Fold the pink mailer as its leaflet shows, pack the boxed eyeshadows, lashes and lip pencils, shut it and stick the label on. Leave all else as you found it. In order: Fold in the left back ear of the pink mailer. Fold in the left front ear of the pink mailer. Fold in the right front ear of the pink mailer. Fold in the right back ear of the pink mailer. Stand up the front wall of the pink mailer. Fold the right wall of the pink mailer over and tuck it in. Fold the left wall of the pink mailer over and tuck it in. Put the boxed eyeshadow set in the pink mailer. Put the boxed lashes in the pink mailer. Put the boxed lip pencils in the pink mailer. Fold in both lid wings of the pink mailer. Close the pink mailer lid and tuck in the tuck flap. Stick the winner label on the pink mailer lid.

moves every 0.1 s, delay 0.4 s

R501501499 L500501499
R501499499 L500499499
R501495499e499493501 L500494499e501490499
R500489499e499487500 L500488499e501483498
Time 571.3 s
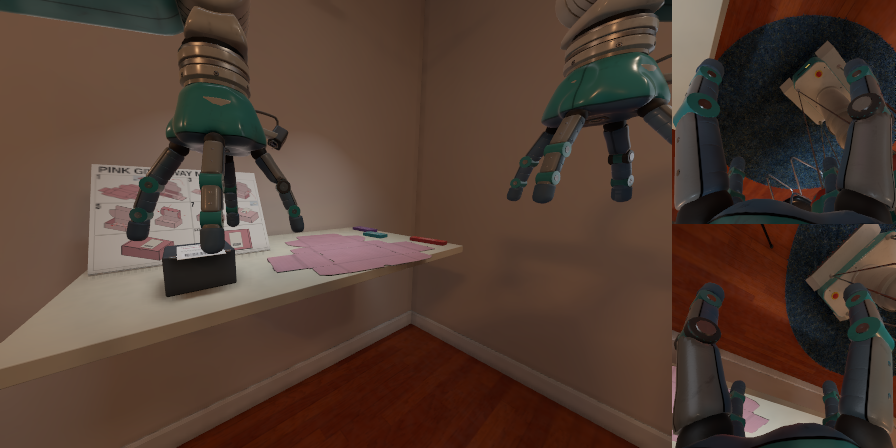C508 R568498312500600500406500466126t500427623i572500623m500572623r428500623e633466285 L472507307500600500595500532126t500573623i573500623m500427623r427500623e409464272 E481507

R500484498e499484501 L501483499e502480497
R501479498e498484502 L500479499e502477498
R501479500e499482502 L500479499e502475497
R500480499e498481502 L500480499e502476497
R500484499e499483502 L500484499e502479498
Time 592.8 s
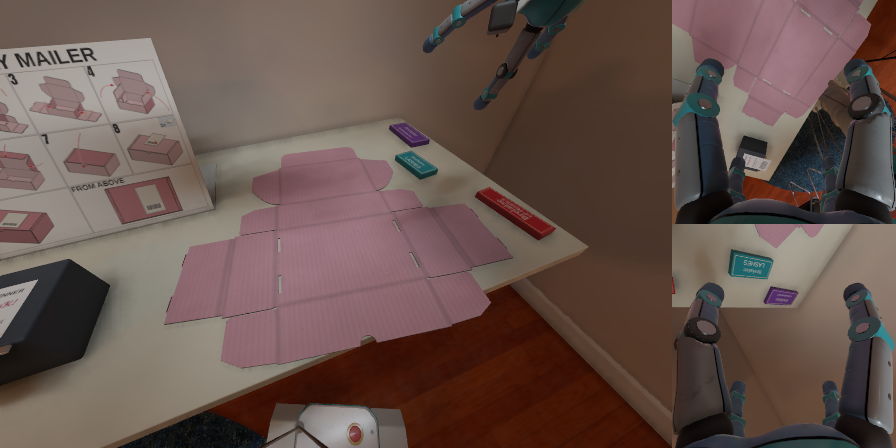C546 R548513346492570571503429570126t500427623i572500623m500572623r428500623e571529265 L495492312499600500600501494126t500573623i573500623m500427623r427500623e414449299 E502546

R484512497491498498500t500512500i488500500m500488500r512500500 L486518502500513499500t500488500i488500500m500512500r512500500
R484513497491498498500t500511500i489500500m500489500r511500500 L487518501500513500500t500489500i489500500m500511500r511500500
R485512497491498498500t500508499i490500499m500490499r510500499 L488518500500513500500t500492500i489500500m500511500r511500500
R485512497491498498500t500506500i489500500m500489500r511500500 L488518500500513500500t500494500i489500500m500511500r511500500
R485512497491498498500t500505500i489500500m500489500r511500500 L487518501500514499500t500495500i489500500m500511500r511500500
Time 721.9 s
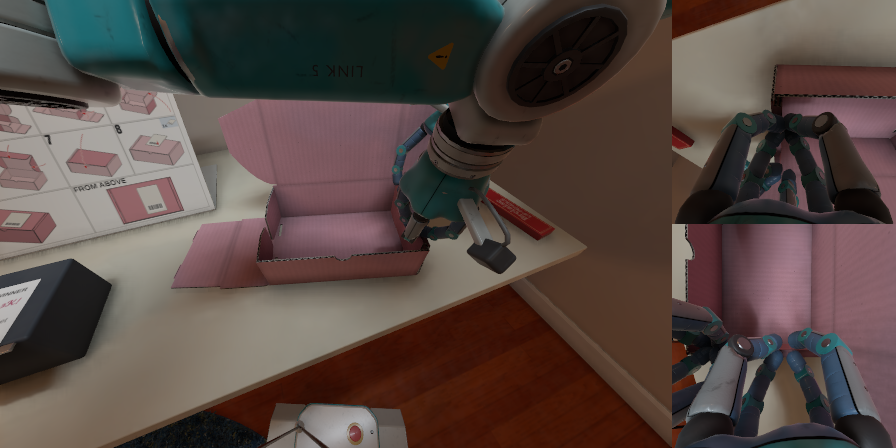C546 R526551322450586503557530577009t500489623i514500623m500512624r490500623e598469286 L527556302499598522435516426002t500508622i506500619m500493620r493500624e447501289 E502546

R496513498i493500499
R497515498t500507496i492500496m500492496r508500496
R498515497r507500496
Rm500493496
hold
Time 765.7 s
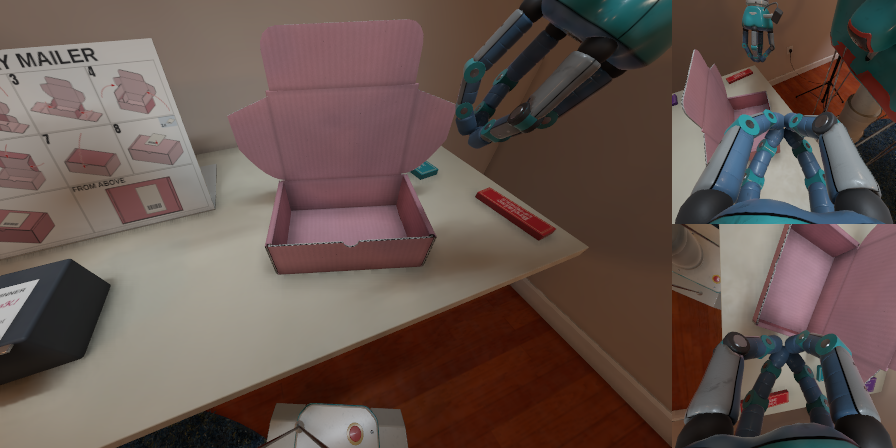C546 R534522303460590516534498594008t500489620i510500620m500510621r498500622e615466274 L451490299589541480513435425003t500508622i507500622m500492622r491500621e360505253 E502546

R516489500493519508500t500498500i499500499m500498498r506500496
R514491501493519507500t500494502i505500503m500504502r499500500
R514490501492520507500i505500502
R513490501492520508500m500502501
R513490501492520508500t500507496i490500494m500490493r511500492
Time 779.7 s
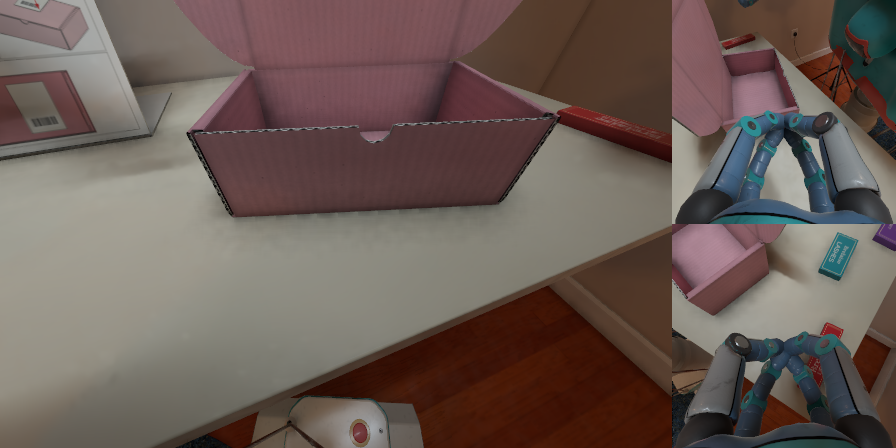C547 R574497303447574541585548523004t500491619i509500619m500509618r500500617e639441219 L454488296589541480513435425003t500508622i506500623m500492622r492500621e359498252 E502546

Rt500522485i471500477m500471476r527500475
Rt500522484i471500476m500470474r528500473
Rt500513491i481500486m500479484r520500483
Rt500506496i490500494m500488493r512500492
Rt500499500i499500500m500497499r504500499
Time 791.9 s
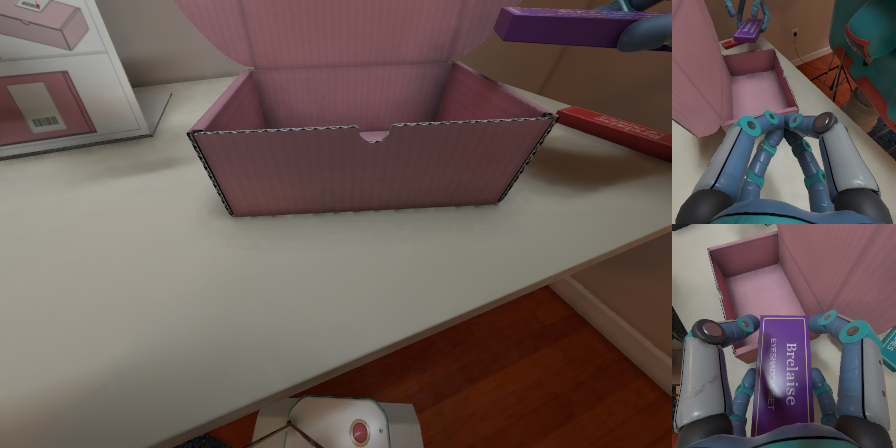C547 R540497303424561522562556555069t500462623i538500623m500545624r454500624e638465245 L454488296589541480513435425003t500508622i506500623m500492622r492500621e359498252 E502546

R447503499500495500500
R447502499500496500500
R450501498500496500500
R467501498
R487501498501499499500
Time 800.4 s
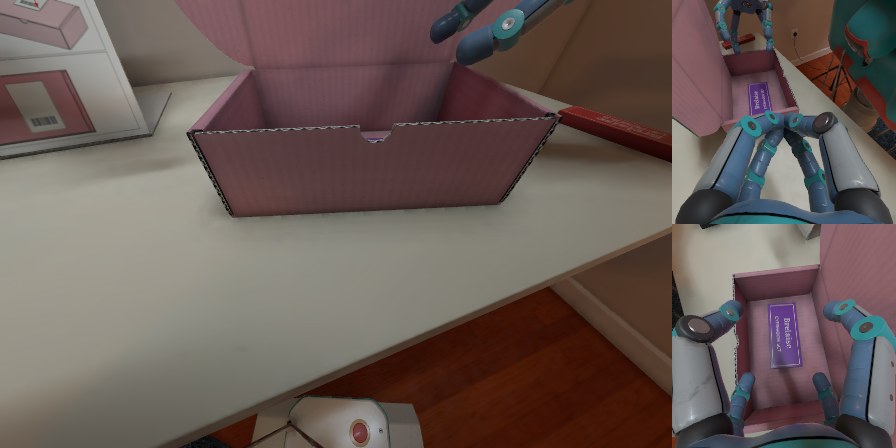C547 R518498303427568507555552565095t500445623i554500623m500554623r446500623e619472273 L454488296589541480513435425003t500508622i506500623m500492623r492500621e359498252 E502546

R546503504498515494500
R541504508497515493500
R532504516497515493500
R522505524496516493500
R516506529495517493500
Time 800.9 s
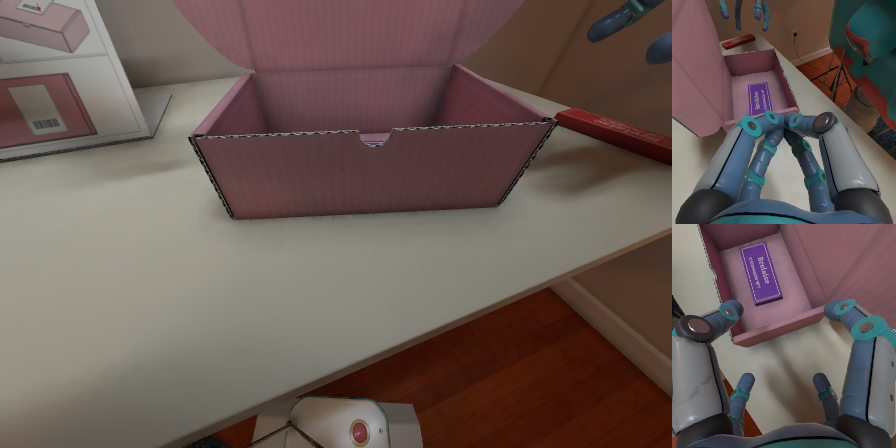C547 R547499304438576520573546550096t500445623i555500623m500554623r445500623e636461249 L454489296589541480513435425003t500508622i506500623m500492623r492500621e359498251 E502546

R514506530495518493500
R510506531496517494500
R504507534497516495500
R496508540498515497500
R487509545500513498500
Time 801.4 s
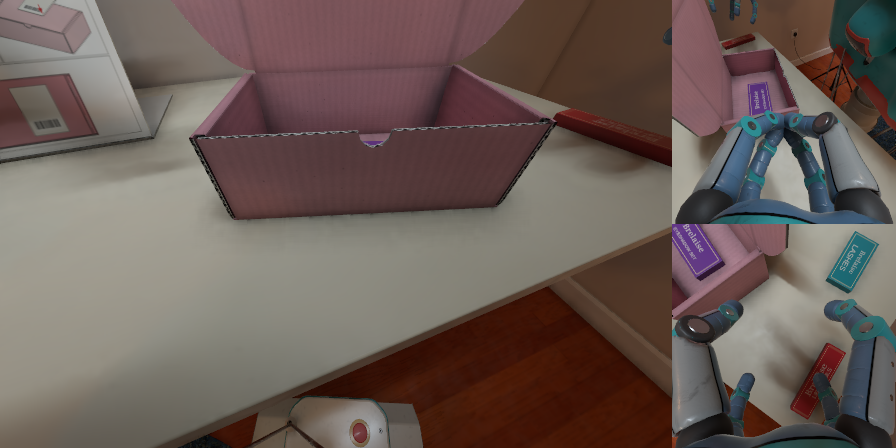C547 R565501314455584531589539522096t500445623i555500623m500555623r445500623e637457245 L454489296589541480513435425003t500508622i506500623m500492623r492500621e359498251 E502546

R481510547500512499500
R478510545500512500500e471517537
R473510540501510500500
R466509535501507499500
R462510533500506500500
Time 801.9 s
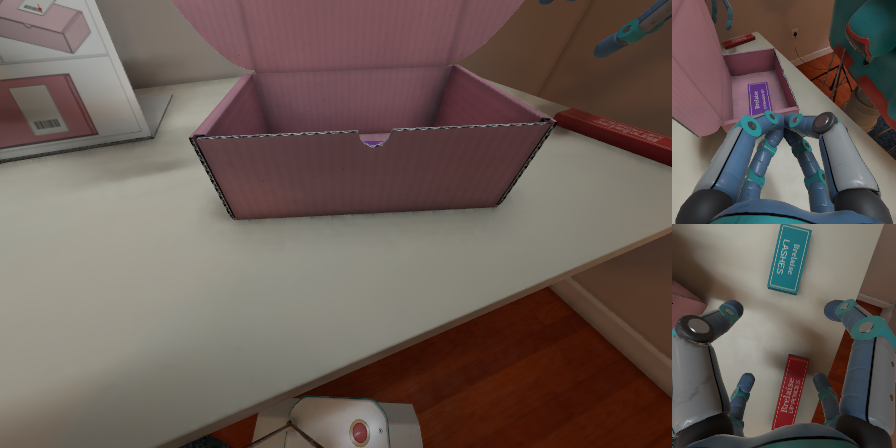C547 R568505336471588537594533493096t500445623i555500623m500555623r445500623e629463261 L454489296589541480513435425003t500508622i506500623m500492623r492500621e359498251 E502546

R461510531500505500500
R470507523501504500500
R485503509
hold
hold
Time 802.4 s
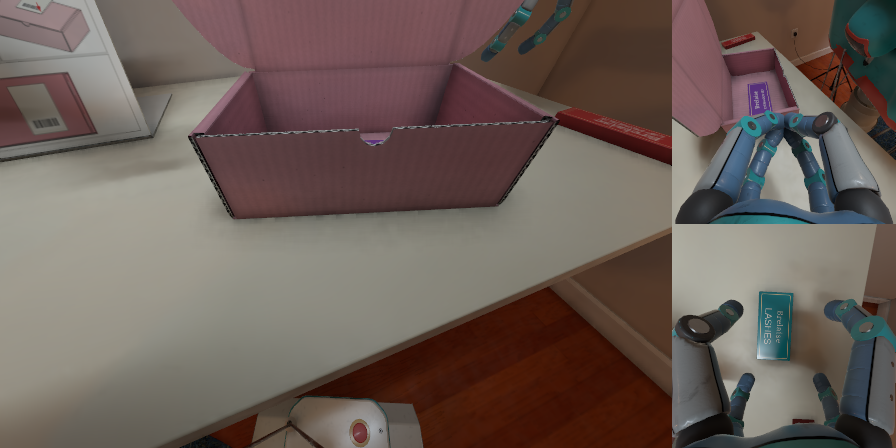C547 R553510358478589541592533477096t500445623i555500623m500555623r445500623e611468280 L454489296589541480513435425003t500508622i506500623m500492623r492500621e359498251 E502546

hold
R497500498
R497502498
R496515500500499500500
R496527503
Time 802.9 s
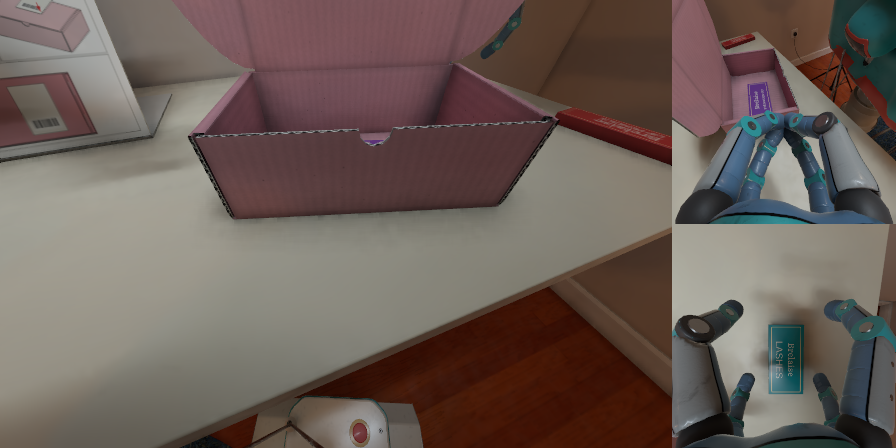C547 R546512365479588542591533474096t500445623i555500623m500555623r445500623e602469286 L454489296589541480513435425003t500508622i506500623m500492623r492500621e359498251 E502546

R496527502499499499500
R497518500
R497513498
R497512498e497510500
R497507498
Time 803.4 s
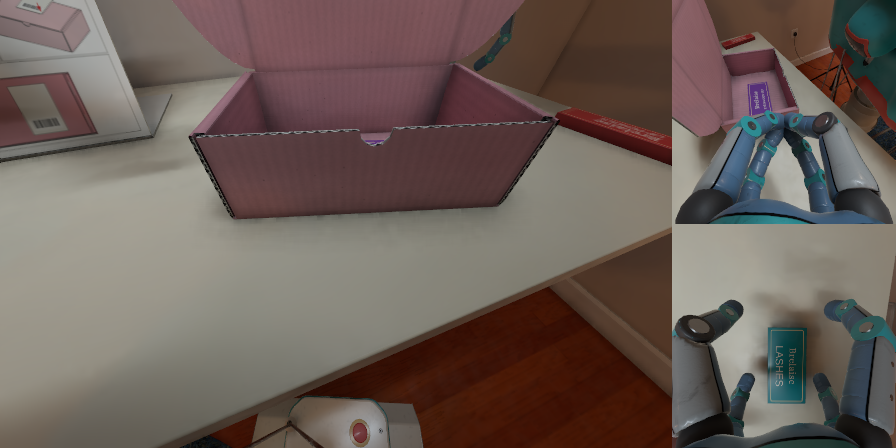C547 R546518366479588542591534475096t500445623i555500623m500555623r445500623e601473286 L454489296589541480513435425003t500508622i506500623m500492623r492500621e359498251 E502546

R498503498
hold
Rm500501501
Rt500507500i496500500m500495501r505500501
R498504497t500514500i488500500m500487501r513500501
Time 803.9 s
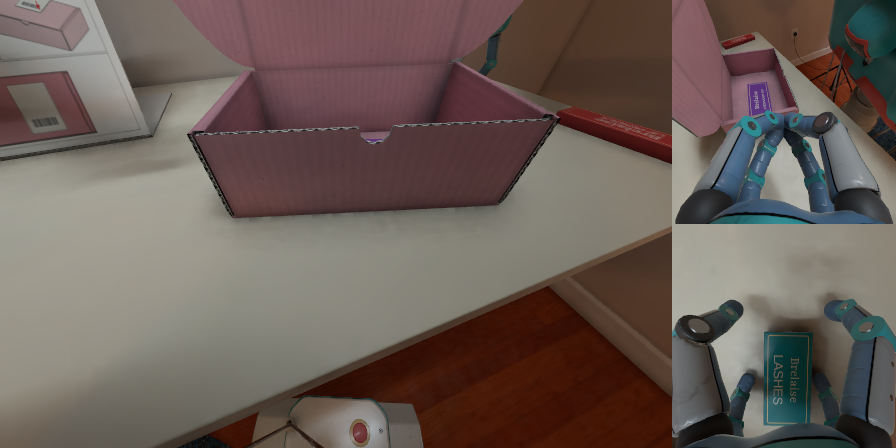C547 R545524367479589542591533475096t500445623i555500623m500555623r445500623e600475287 L454489296589541480513435425003t500508622i506500623m500492623r492500621e359498252 E502546

Rt500512500i488500500m500488500r513500500
R499504496i488500500m500489500r512500500
Rt500503500i488500500m500488500r512500500
R499502496t500502500i488500500m500499500r499500500
R498502496t500509500i495500500m500501500r499500500
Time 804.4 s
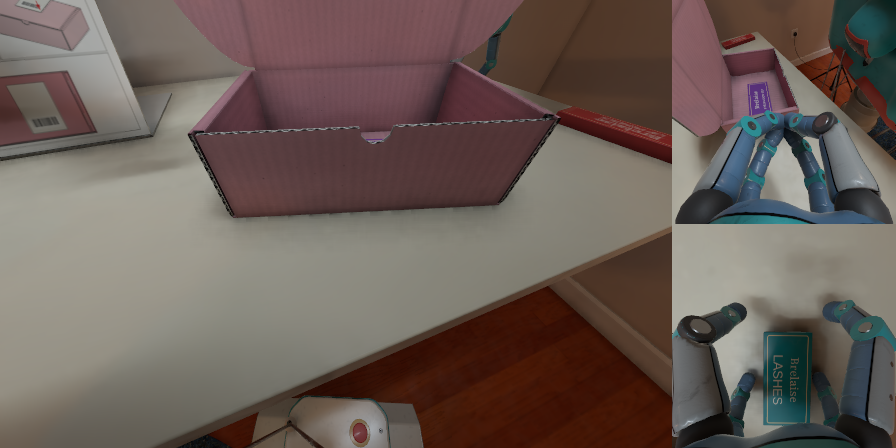C547 R545524367479589541591533475087t500451623i551500623m500551623r448500623e600475287 L454489296589541480513435425003t500508622i506500623m500492623r492500621e359498252 E502546

R498502496t500510500i495500500
R499502495t500503499i495500499m500492499r508500499
Rt500506498i485500496m500482497r518500497
Rt500511495i477500491m500472492r527500493
Rt500513495i479500490m500471491r529500491
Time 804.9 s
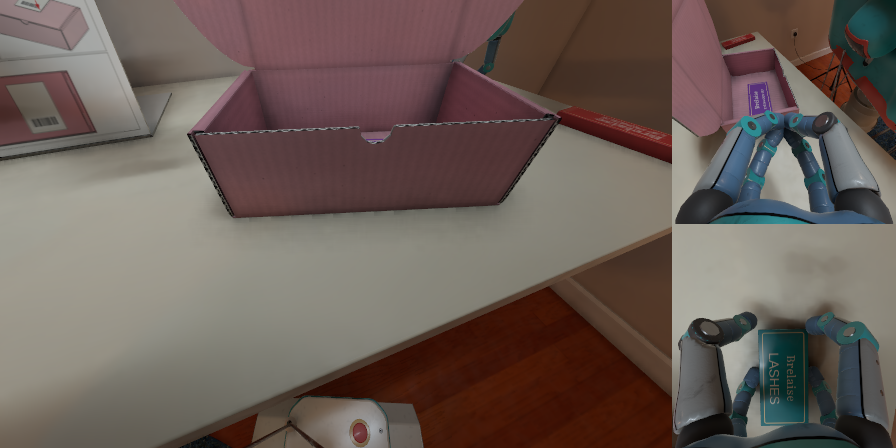C547 R546525366479589542591533475069t500459623i535500623m500542623r458500623e601475286 L454489296589541480513435425003t500508622i506500623m500492623r492500621e359498252 E502546

Rt500509497i487500494r528500492
R498499498t500503499i496500499m500473492
R498490498t500499501i502500503m500474493r526500493
R499478497t500496501i506500503m500477494r523500494
R503467492t500495502i507500503m500480495r520500495
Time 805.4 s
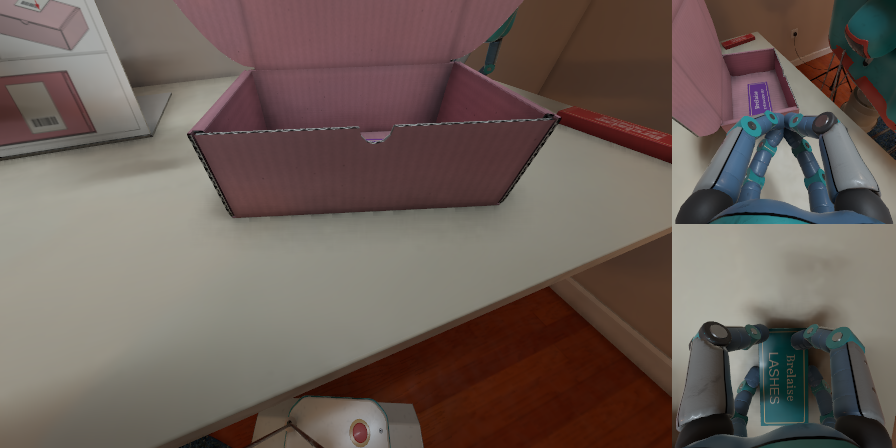C547 R546525366479589541591533475053t500473620i518500618m500540623r460500623e601475286 L454489296589541480513435425003t500508622i506500623m500492623r492500621e359498252 E502546

R507464487t500494502i507500503m500482496r518500496
R504476489t500497501i504500502m500481496r519500496
R500492495500500500500t500502499i497500499m500477494r523500494
Rt500505498i493500496m500474492r526500492
Rt500506498i492500496m500473492r527500492
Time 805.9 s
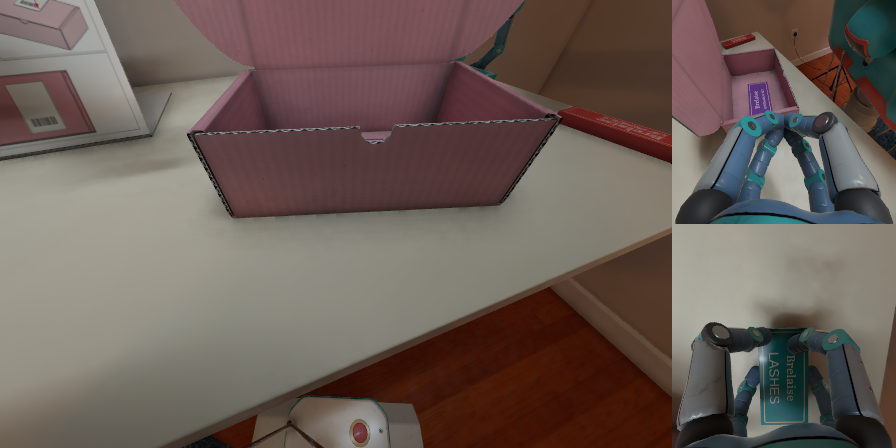C547 R547517365479589542591533475051t500475619i515500617m500540623r460500623e603472285 L454489296589541480513435425003t500508622i506500623m500492623r492500621e359498251 E502546

R498500497t500503499i496500498
R507495486500498500500t500500501i501500501m500475493r525500493
R520490471500496500500t500497501i505500502m500478494r522500494e530498479
R529487463500495500500t500495502i507500503m500481495r519500496
R530486460499495500500t500495501i507500503m500482496r518500496
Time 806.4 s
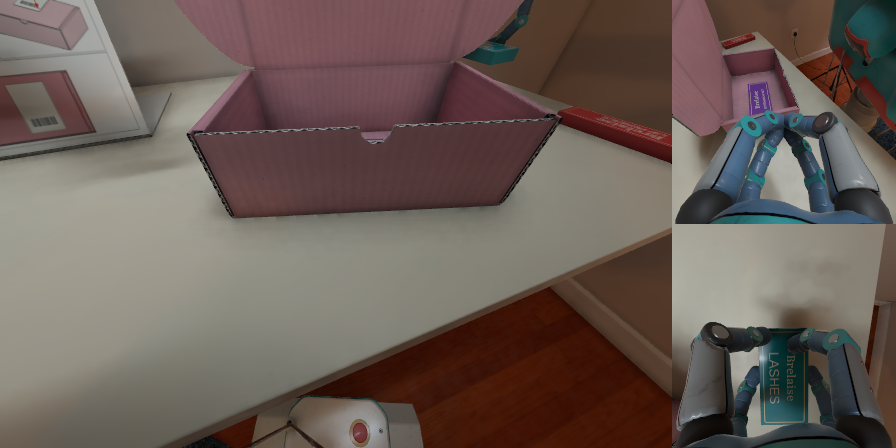C547 R549511363479588542591533475050t500476619i513500616m500540623r460500623e605469284 L454489296589541480513435425003t500508622i506500623m500492623r492500621e359498251 E502546

R523488457499492500500i504500502
R513491453499489500500t500501499i498500499m500478494r522500494
R507492451499488500500t500506498i492500496m500473492r527500492
R506492449499487500500
R500494454499486500500r527500492
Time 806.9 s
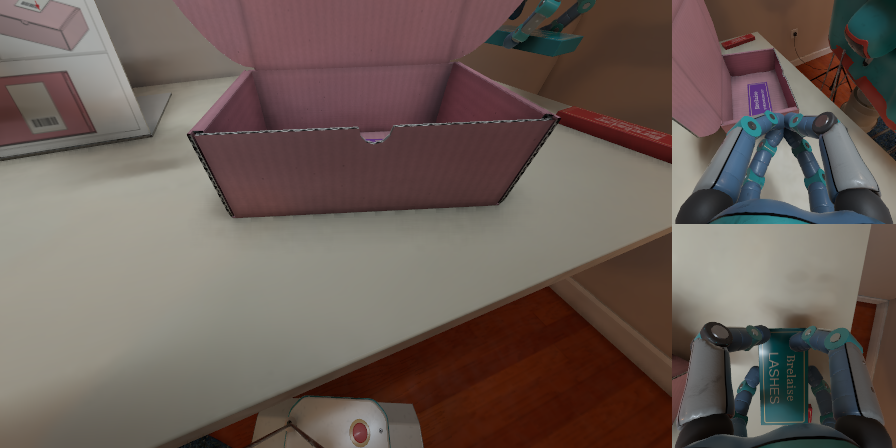C547 R560506349476588541592533481053t500473620i517500618m500540623r460500623e620465273 L454488296589541480513435425003t500508622i506500623m500492623r492500621e359498252 E502546

R491496462499485500500t500500501i500500501m500475493r526500493
R483498468499483500500t500497501i504500502m500478494r523500494e506499487
R479499470499482500500t500495502i507500504m500480496r520500496
R478499471499482500500t500495501i507500503m500482496r518500496
R477499472499482500500t500496501
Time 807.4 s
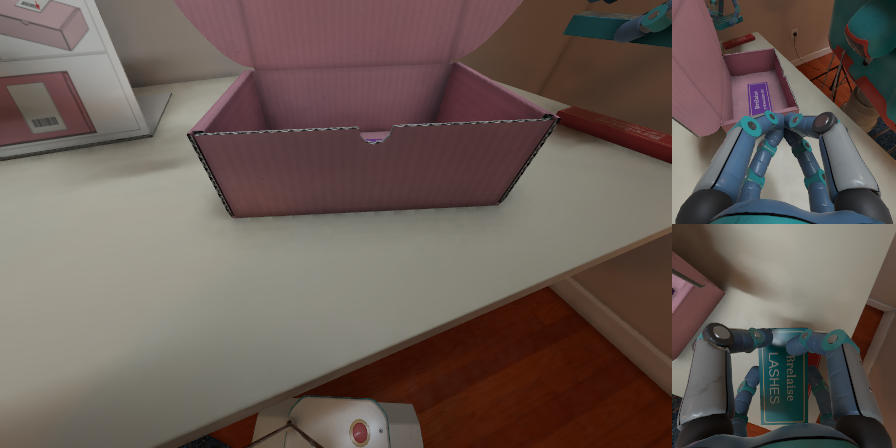C547 R566502324468588535594533502048t500478619i511500615m500539623r460500623e633459254 L454489296589541480513435425003t500508622i506500623m500492623r492500621e359498252 E502546

R468499479500483500500t500499500i500500499m500480495r520500495
R456499489500484500500t500504499i494500497m500475493r525500493
R448500496499485500500t500506498i492500496m500473492r527500492
R446501498499485500500
R446501497500486500500t500502499i498500499m500474492r526500492
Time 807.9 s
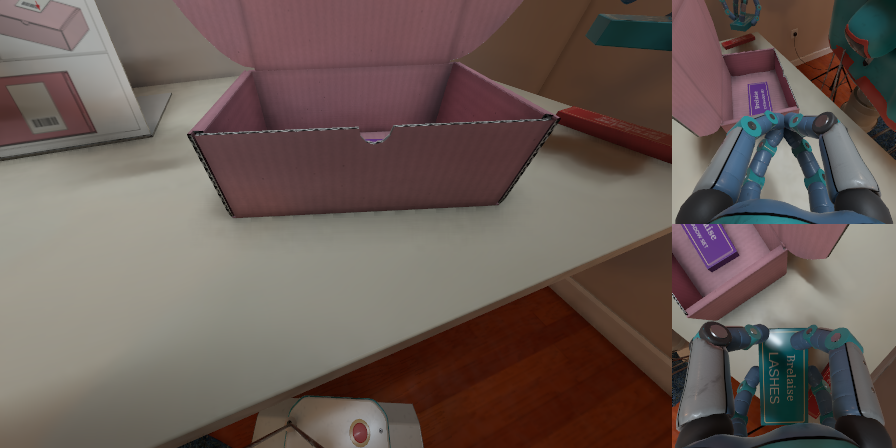C547 R557502307459588522589533532054t500472620i518500619m500540623r460500623e634458252 L454489296589541480513435425003t500508622i506500623m500492623r492500621e359498252 E502546

R447501497500486500500t500498501i503500502m500477494r523500494
R447501498500488500500t500495502i506500503m500480495r520500495
R449501499500492500500t500495502i507500503m500482496r518500496e474509520
R450501499500494500500t500496501e474507517
R450501499500494500500t500499500i501500500m500480495r520500495
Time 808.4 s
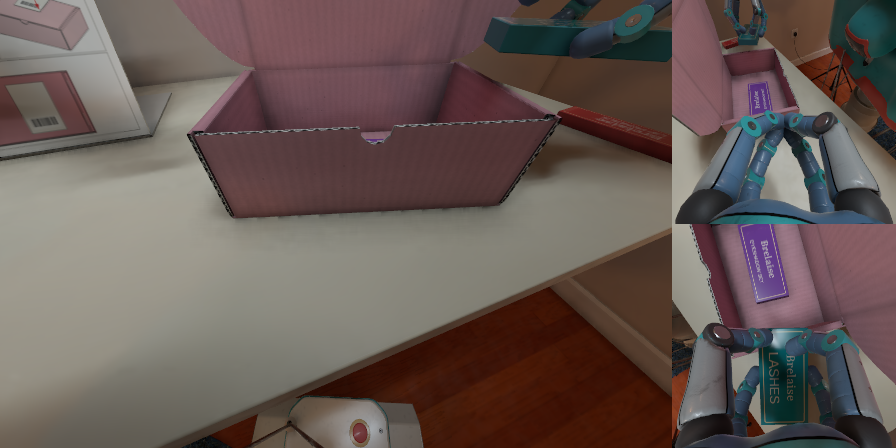C547 R532501304454588510576533556048t500477619i511500615m500539623r460500623e620464273 L454489296589541480513435425003t500508622i506500623m500492623r492500621e359498251 E502546

R451502499500494501500t500503499i496500498m500476493r524500494
R452502499500494501500t500506498i493500497m500473492r527500492
R466502499
R484501498500499500500t500502499i497500499m500474492r526500493
Rt500498501i502500501m500477494r524500494
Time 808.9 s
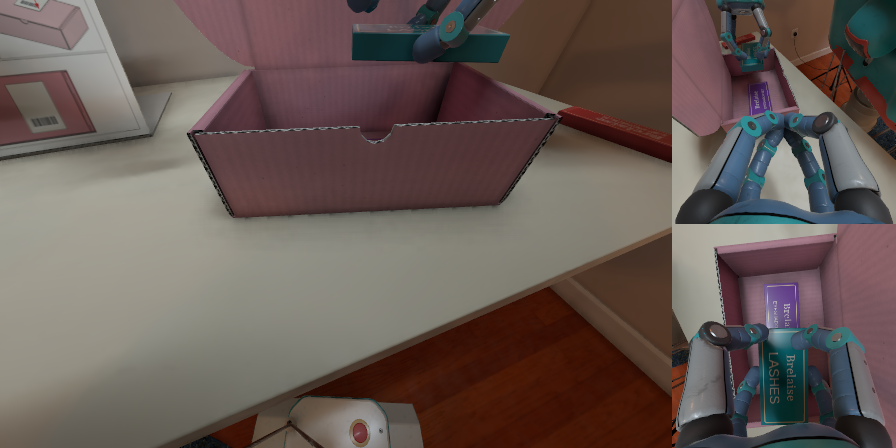C547 R506502304454589502566533568054t500472621i518500618m500540623r460500623e596465289 L454489296589541480513435425003t500508622i506500623m500492623r492500621e359498252 E502546

Rt500496502i505500503m500480495r520500496
Rt500495502i507500503m500482496r518500496
Rt500496501i506500502m500483496
R498510499r517500496
R498524499t500501499i499500499m500480495r520500495
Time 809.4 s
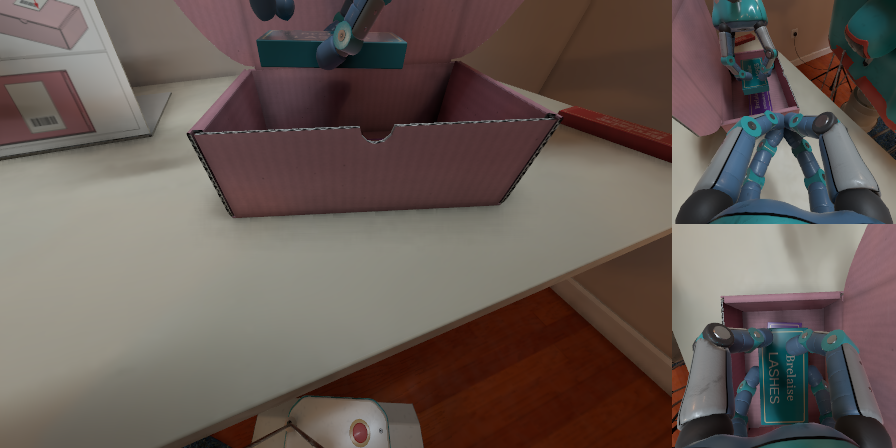C547 R492502304453588499561533572049t500477619i512500616m500539623r460500623e583466294 L454488296589541480513435425003t500508622i506500623m500492623r492500621e359498251 E502546

R498534498t500505498i493500497m500475493r526500493
R498537498t500506498i491500496m500473492r528500492
R498530498i493500497
R498520499i497500499r527500492
R498513499t500498500i503500501m500476493r524500493
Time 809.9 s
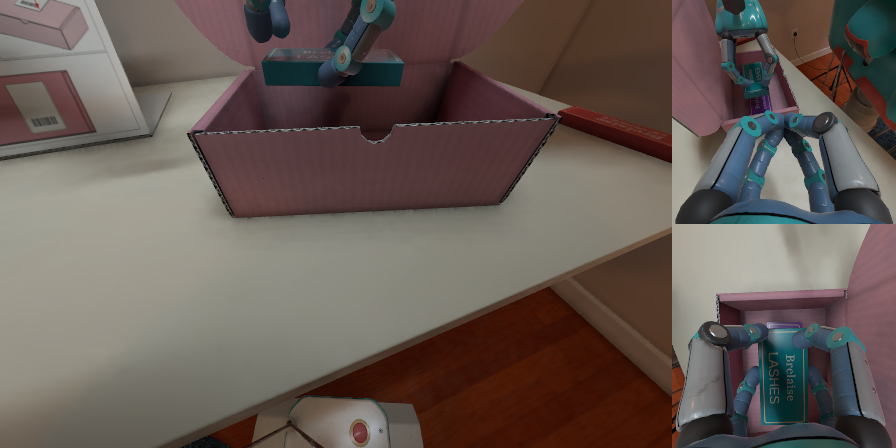C547 R492507304453588499561534571054t500472621i519500619m500540623r459500623e583469293 L454488296589541480513435425003t500508622i506500623m500492623r492500621e359498252 E502546

R498512498t500496502i506500503m500479495r521500495
R498509498t500494502i508500504m500482496r518500496
Rm500483496
Rt500498501i502500501m500481496r519500496
Rt500502499i497500498m500478494r523500494
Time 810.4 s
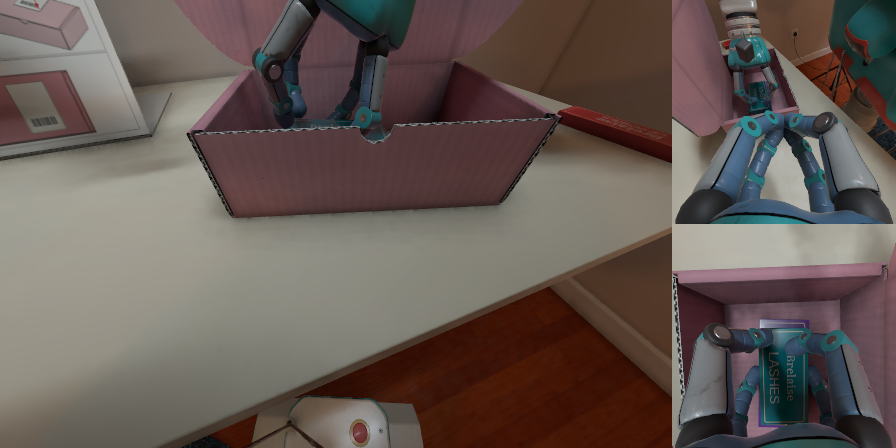C547 R492520304453588499561534571049t500477619i511500616m500540623r460500623e584478292 L454488296589541480513435425003t500508622i506500623m500492623r492500621e359498252 E502546

Rt500505498i494500497m500475493r525500493
R498502498t500501499i498500499m500479495r521500495
R497501498t500489503i515500505m500493499r508500499
R497500498t500477504i532500507m500507501r493500501
Rt500476503i534500505m500512500r489500500
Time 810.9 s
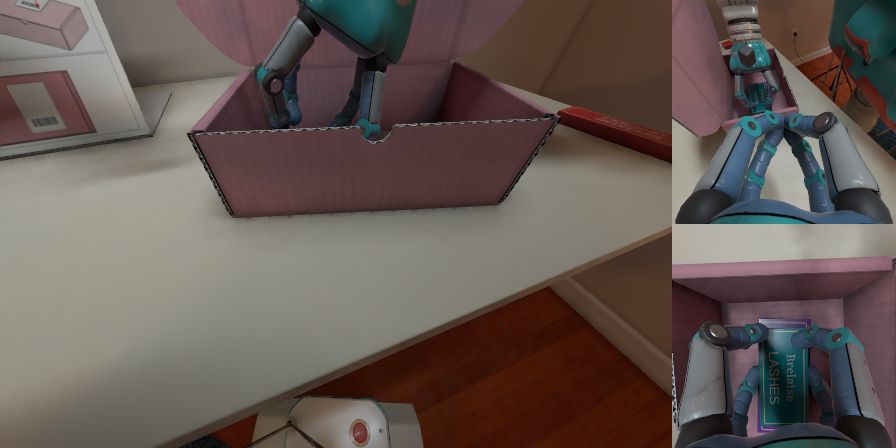C547 R492522304453588499561533572054t500472621i518500619m500540623r460500623e584479292 L454489296589541480513435425003t500508622i506500623m500492623r492500621e359498252 E502546

R498500499i525500501m500512500r488500500
R498501499m500512499r489500499
R497501499m500511500r496500500
R497499498i502500500m500502500r499500500
Rm500498500r502500500
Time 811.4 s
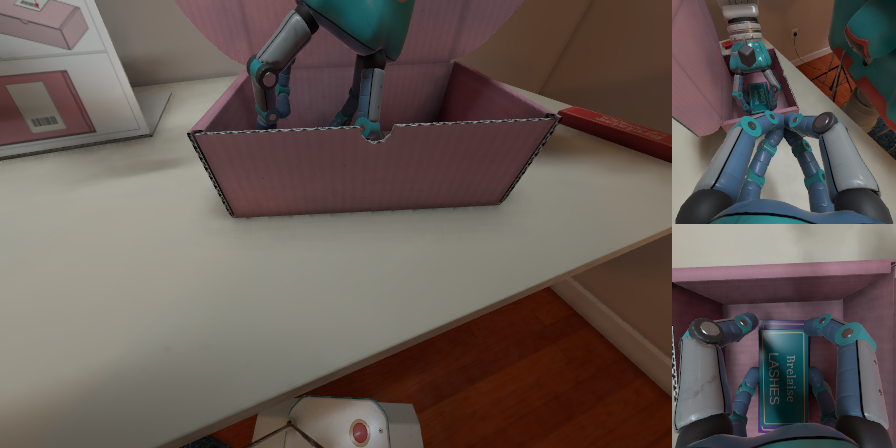C547 R492522304453588499561533571074t500456623i539500624m500543623r456500623e584479292 L454488296589541480513435425003t500508622i506500623m500492623r492500621e359498252 E502546

hold
R497500499
hold
R497500498
R498500498
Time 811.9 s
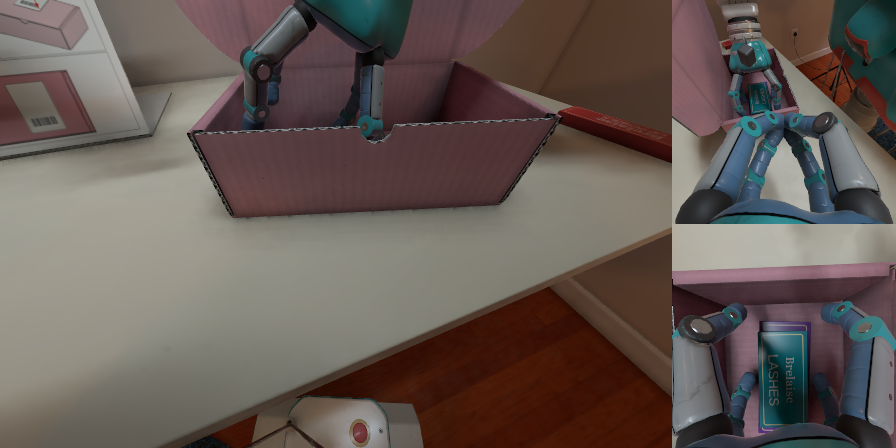C547 R492521304453588499561534571091t500449623i551500623m500553623r447500623e583478292 L454488296589541480513435425003t500508622i506500623m500492623r492500621e359498252 E502546

hold
hold
R498499499i499500500m500499500r501500500
R499488499t500504500i495500500m500494500r506500500e518494496
R501475499
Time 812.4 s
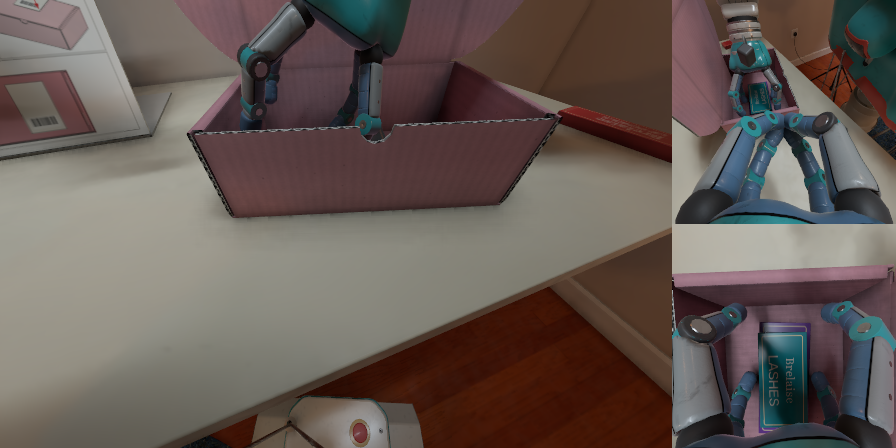C547 R491521304453588499561534571089t500449623i551500623m500552623r449500623e583478292 L454488296589541480513435425003t500508622i506500623m500492623r492500621e359498252 E502546

R502464498500501500500t500504500i495500500m500495500
R506460497500503500500
R519469497500505500500t500502500i498500500
R532481497500507500500t500499500m500498500r502500500
R542491497499508501500t500504499i490500499m500490499r510500499
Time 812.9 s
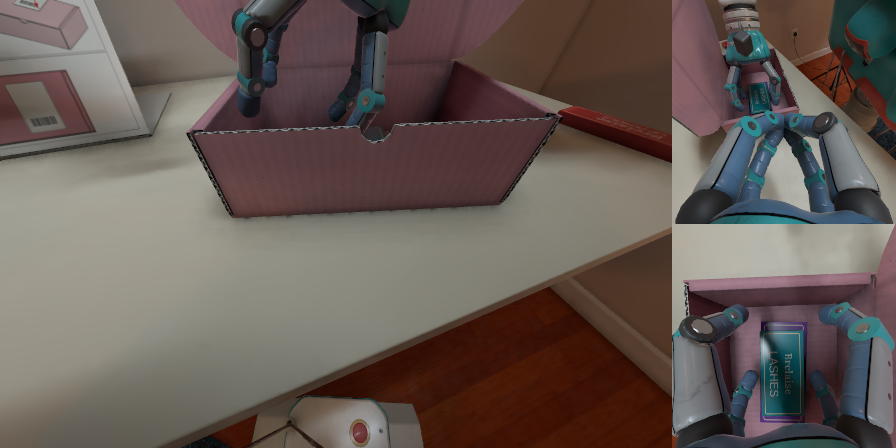C547 R492517304453588499562533571085t500450623i549500623m500549623r451500623e584474293 L454488296589541480513435425003t500508622i506500623m500492623r492500621e359498251 E502546

R546495496499508501500t500502500i499500500m500499500r501500500
R548497497500508501500t500506500i493500500m500493500r507500500
R547498498500509501500t500500501i504500500m500504500r496500500
R546500500500512500500t500499500m500504500r496500500e557500453
R545503502500516500500e550497451
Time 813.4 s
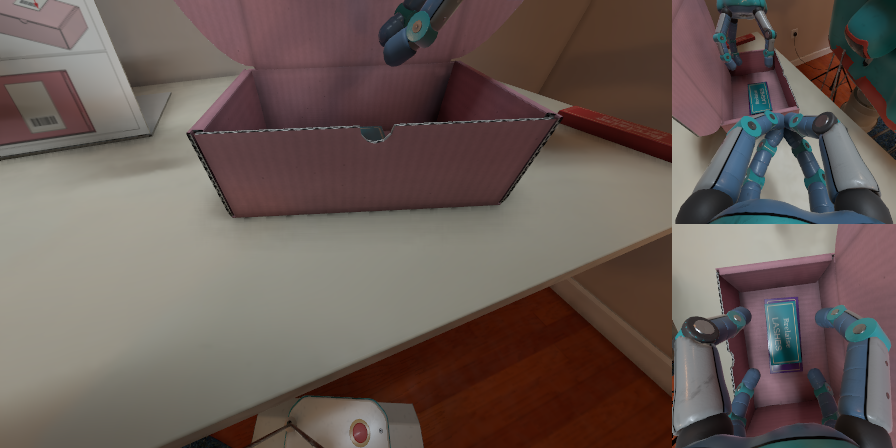C547 R503501303452588504567534566079t500453623i545500623m500545623r455500623e597466289 L454488296589541480513435425003t500508622i506500623m500492623r492500621e359498251 E502546

R543504503500517500500
R543505504500518501500
R543504504500518501500
R543504504500518500500
R540506506500517500500
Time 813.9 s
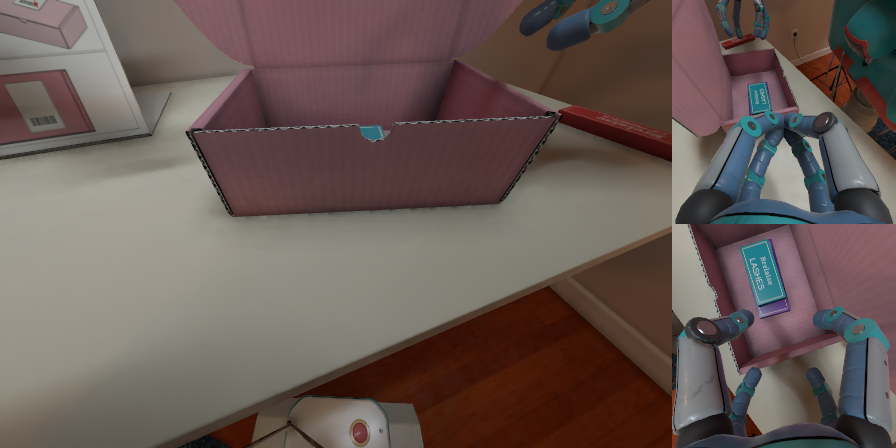C547 R533500304452586515579536549075t500455623i544500623m500544623r456500623e622463271 L454488296589541480513435425003t500508622i506500623m500492623r492500621e359498252 E502546

R536508508500517500500
R532510512500518499500
R527512514500518499500
R525514515500518499500
R524514514500517500500
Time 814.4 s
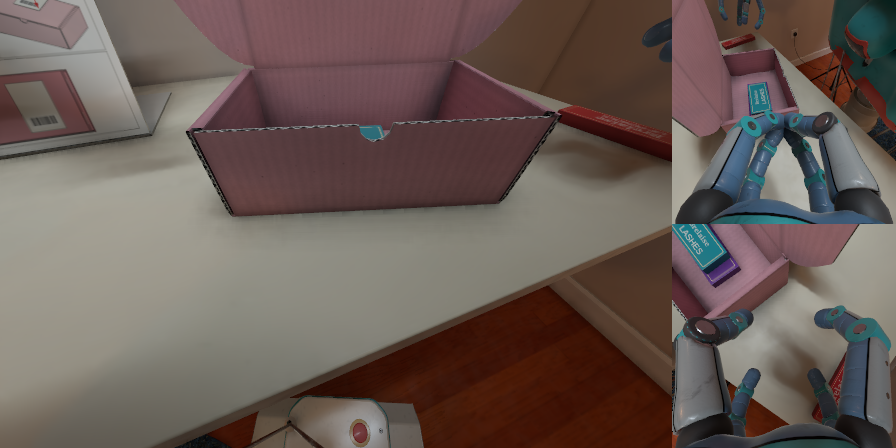C547 R558502308457585531590538520076t500455623i545500623m500545623r455500623e636458248 L454488296589541480513435425003t500508622i506500623m500492623r492500621e359498252 E502546

R524513514500517500500
R523512513500517499500
R513508508500511499500
hold
hold
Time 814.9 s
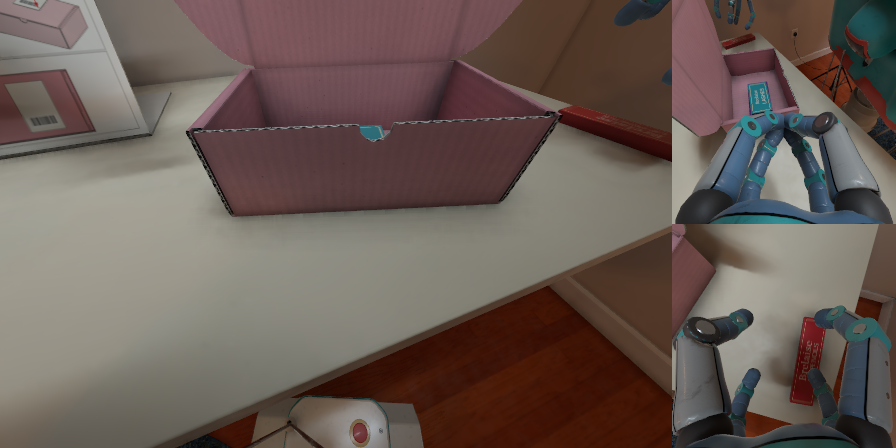C547 R575508316470585544592538490076t500455623i545500623m500545623r455500623e639456239 L454488296589541480513435425003t500508622i506500623m500492623r492500621e359498252 E502546

hold
hold
hold
R495500499
hold
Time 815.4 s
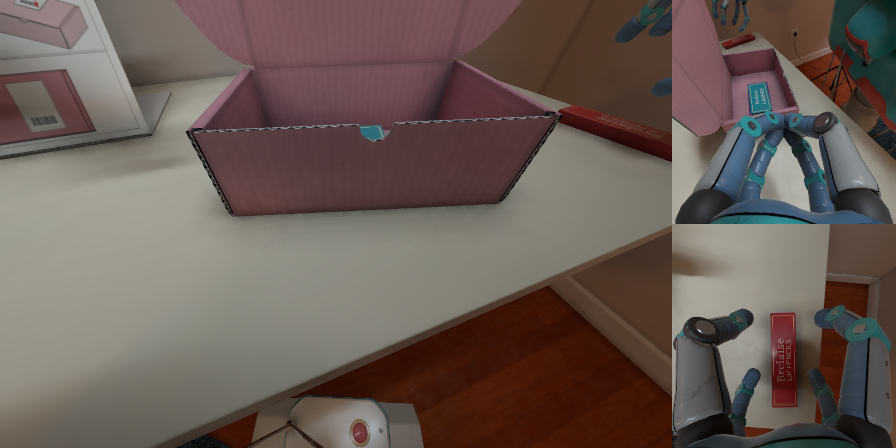C547 R583512321478585548589537475076t500455623i545500623m500545623r455500623e639457238 L454488296589541480513435425003t500508622i506500623m500492623r492500621e359498252 E502546

R496500498
hold
hold
R495515500499498500500
R494529501499497500500e499518509
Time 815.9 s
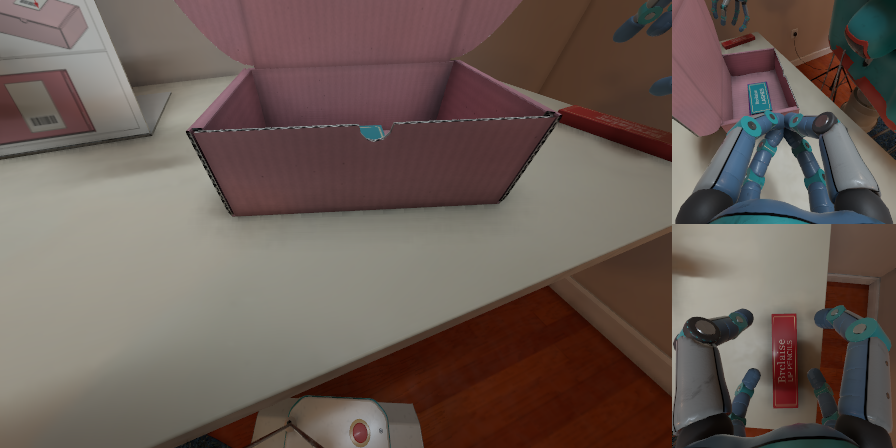C547 R582512321478585548589537475076t500455623i545500623m500545623r455500623e639457239 L454488296589541480513435425003t500508622i506500623m500492623r492500621e359498252 E502546

R495528500
R496518499500499500500
R496514499
R496513499
R496508499
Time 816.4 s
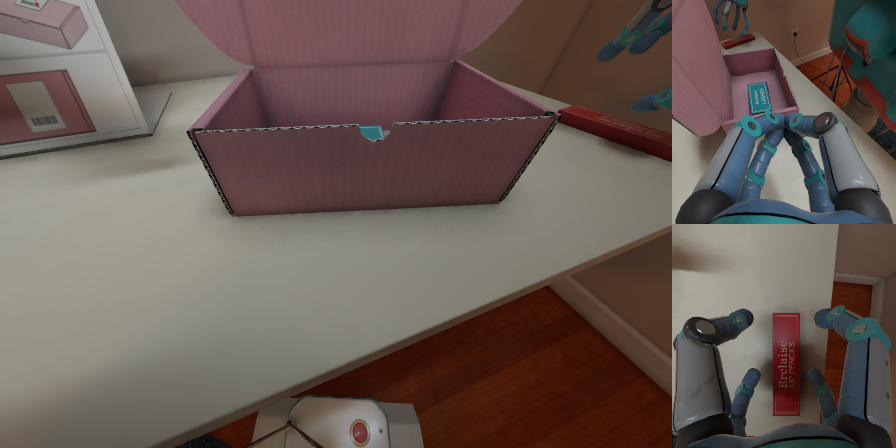C547 R582516321477585547590537476076t500455623i545500623m500545623r455500623e639460240 L454488296589541480513435425003t500508622i506500623m500492623r492500621e359498252 E502546

hold
hold
hold
R497501498
hold
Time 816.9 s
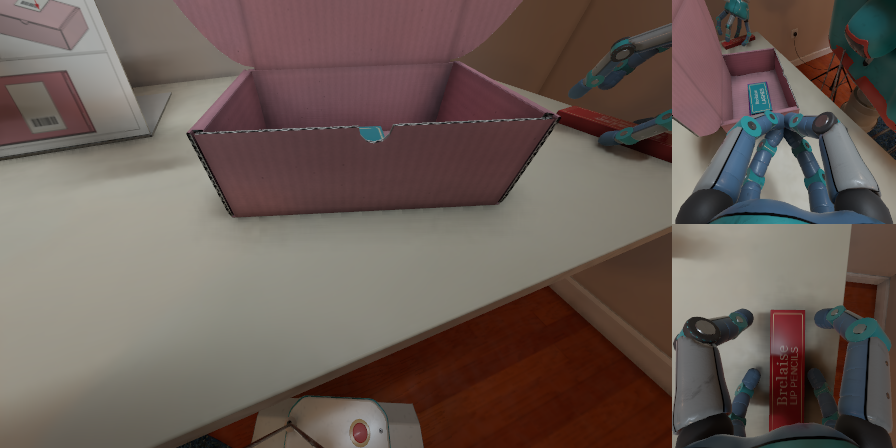C547 R581525322476585547590538477076t500455623i545500623m500545623r455500623e639464241 L454488296589541480513435425003t500508622i506500623m500492623r492500621e359498252 E502546

R498502498
hold
hold
hold
Rt500508500i492500500m500491500r509500500
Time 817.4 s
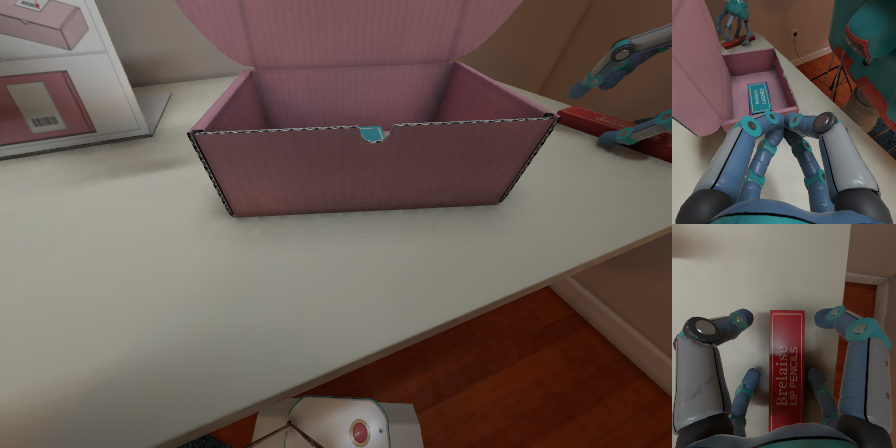C547 R582525322476585547590538477076t500455623i545500623m500545623r455500623e639464241 L454488296589541480513435425003t500508622i506500623m500492623r492500621e359498252 E502546

R497502497t500512500i488500500m500488500r512500500
R497502497t500512500i488500500m500488500r512500500
R497502497t500512500i488500500m500488500r512500500
R497502497t500512500i488500500m500489500r511500500
R497502497t500508500i491500500m500500501r500500501
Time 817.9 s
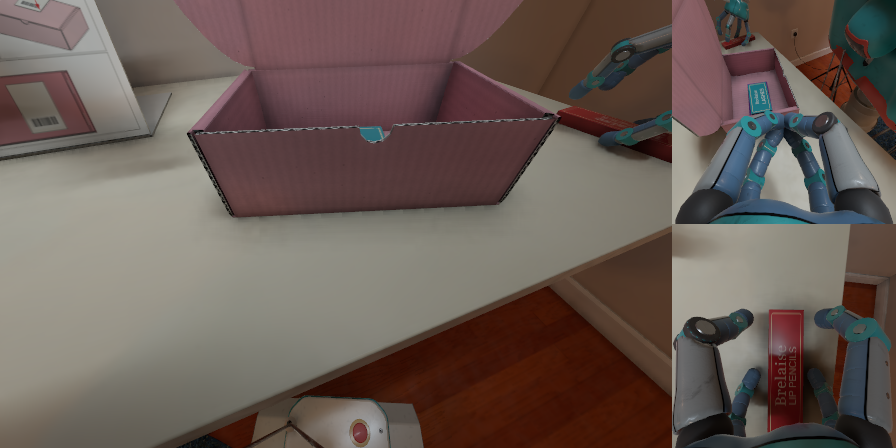C547 R582525322476585547590538477074t500456623i544500623m500544623r456500623e639464241 L454488296589541480513435425003t500508622i506500623m500492623r492500621e359498252 E502546

R497502497t500502498i496500498m500494498r506500498
R497503497t500505496i490500495m500484494r516500494
R497503497t500511493i482500490m500475489r525500489
R497503496t500512494i483500491m500475489r525500489
Rt500507497i489500495
